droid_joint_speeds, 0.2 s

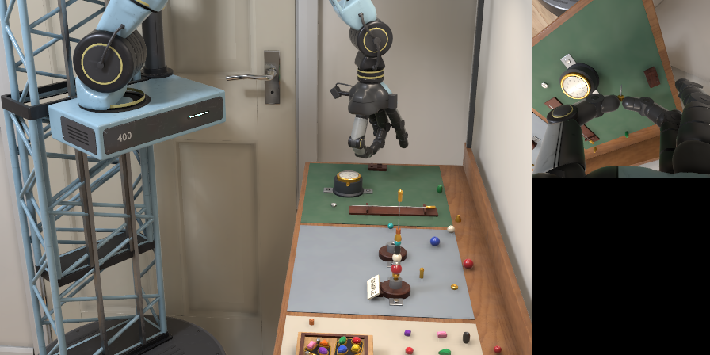R joints -40 32 8 117 -9 30 -44, 459 427 68, 2 2 -100, -16 99 2, 3, tips 0 -15 158, 30 97 175, 0 12 160, -30 104 172. Torso joints 522. Camera 1590 -971 765, -67 63 -39, 69 72 -2

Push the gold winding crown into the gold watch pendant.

[0.02, -0.23, -0.34, 0.26, 0.35, -0.15, 0.85, 1.00, 0.000, 0.000, 0.000, 0.000, 0.000, 0.000, 0.000, 0.000, 0.000, 0.000, -0.018, 0.007, 0.000]
